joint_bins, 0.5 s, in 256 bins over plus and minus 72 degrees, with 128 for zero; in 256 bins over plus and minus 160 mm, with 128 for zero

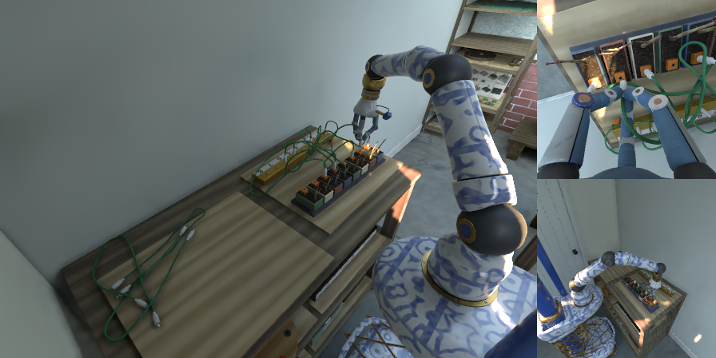R joints 38 45 0 65 5 74 -84, 520 -322 970, 0 12 -99, 71 70 8, 2, tips 0 -15 146, 7 0 147, -4 4 147. Torso joints 521. Base. Camera 99 584 1537, 55 -55 -63, -72 -69 -3

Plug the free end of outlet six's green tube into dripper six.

129 105 128 164 127 95 124 0 128 128 128 128 128 128 128 128 128 128 128 128 128
